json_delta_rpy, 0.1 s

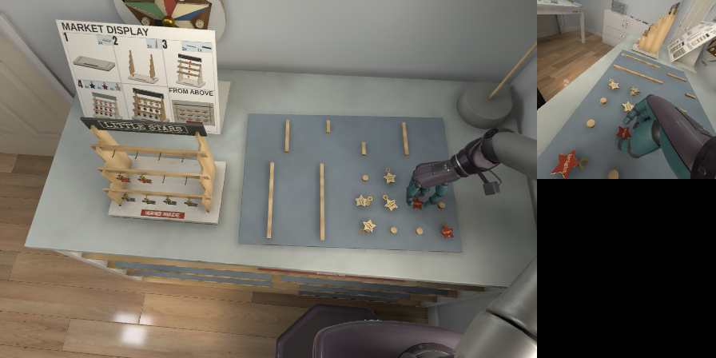R 475 -102 39, -34 3 -94, 5 100 2, 14, tips 15 26 125, 15 67 125, 7 43 74, -10 40 66, -21 39 60. Base. Camera 122 230 988, 38 7 -92, 9 -100 -4

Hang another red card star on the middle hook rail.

{"arm": {"position": {"x": -0.5, "y": 0.5, "z": -5.3}, "grip": 0.18, "thumb": {"thumb_x": -0.1, "thumb_y": -1.2, "thumb_z": -1.1}, "index": {"index_x": 0.0, "index_y": 1.1, "index_z": 0.0}}}
